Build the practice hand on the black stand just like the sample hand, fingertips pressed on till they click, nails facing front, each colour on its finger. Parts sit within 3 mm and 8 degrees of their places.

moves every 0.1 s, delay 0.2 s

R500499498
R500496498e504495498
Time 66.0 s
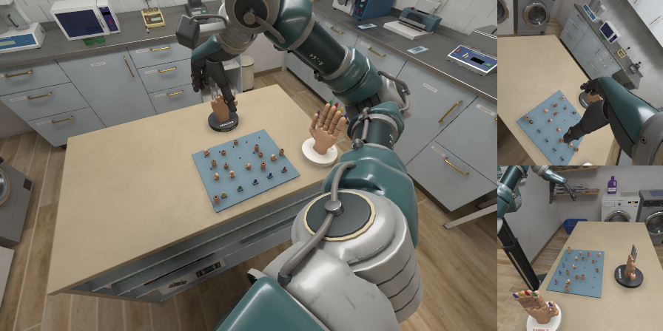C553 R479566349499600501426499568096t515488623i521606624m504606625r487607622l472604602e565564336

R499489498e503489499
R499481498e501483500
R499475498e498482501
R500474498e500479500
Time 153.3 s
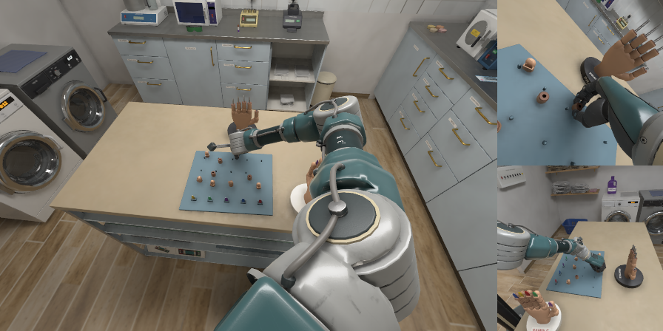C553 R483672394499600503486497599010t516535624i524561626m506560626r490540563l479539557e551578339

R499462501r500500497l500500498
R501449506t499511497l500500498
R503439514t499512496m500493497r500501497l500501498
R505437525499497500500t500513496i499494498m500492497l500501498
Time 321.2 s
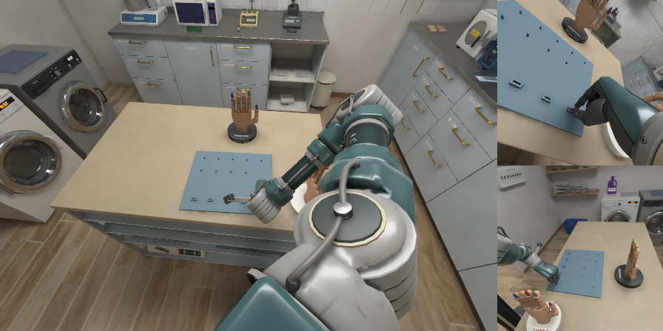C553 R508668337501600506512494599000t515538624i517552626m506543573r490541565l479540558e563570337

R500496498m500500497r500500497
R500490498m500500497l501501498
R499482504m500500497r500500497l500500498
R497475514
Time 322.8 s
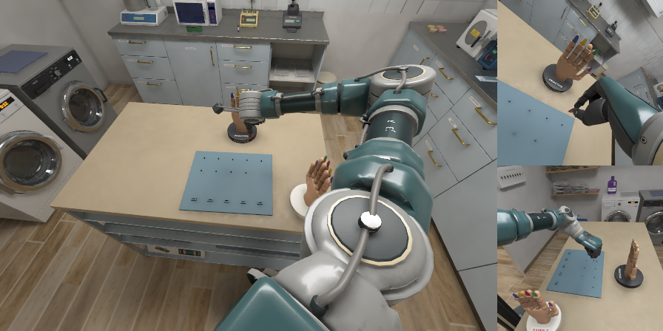C553 R498629394501600505509495599000t515539624i518552626m506545563r490542556l478542551e571557334

R491465557
R491467554501499500500
R492473547
R493479539
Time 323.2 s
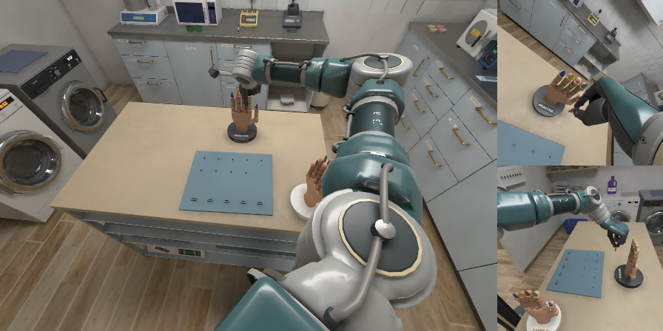C553 R494615418500600505507495600000t515539624i518552626m506545563r490542556l478542551e560554339

R496488527
R498496516
R499501507
Rt503510497r500501499
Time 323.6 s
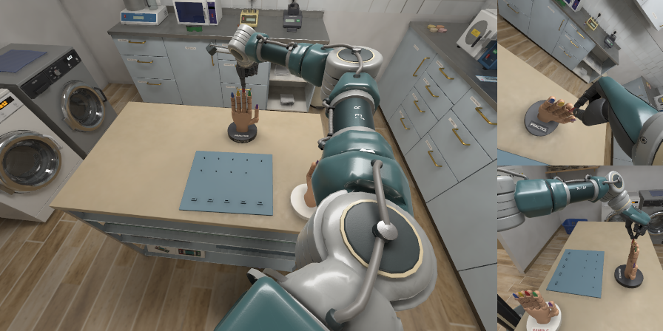C553 R492608434500600505506495600000t515539624i518552626m506545563r490542556l478542551e547553344

hold
hold
hold
hold
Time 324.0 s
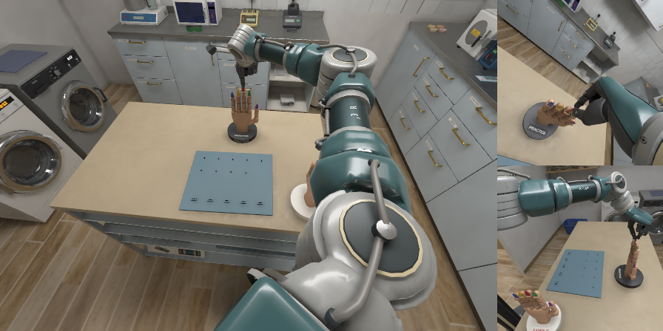C553 R491609435500600506507494600000t516539624i518552626m506545563r490543556l478542551e546554344

R501500497
hold
hold
hold
hold
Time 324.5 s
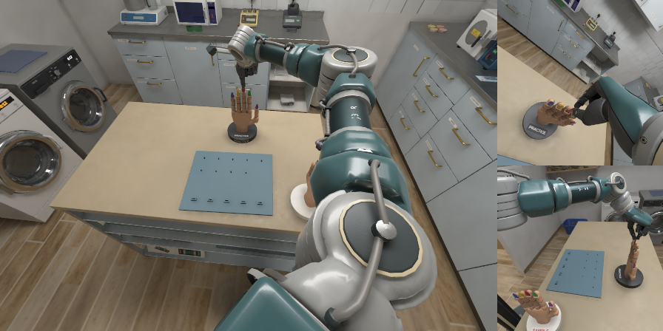C553 R491609435500600506507494600000t516539624i518552626m506545563r490543556l478542551e547554344

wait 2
R500501499503500500500
R500504499506501499500
R500506499506501499500
R500506498504501499500
R501507498e497500501
R500508498
